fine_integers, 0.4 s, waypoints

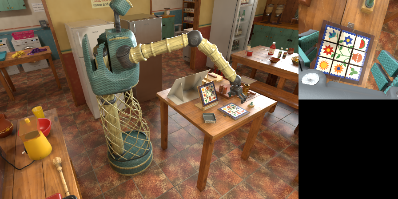R 963 -479 136, 40 13 -91, 30 -96 -1, 112. Base. Camera -66 -1597 1001, 18 83 -53, 97 -24 -5
96250,-47923,13621,-29630,-4453,-6586,11184,0,0,0

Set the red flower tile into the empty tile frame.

96210,-47931,13575,-29620,-4425,-6630,11184,-5,1,-3
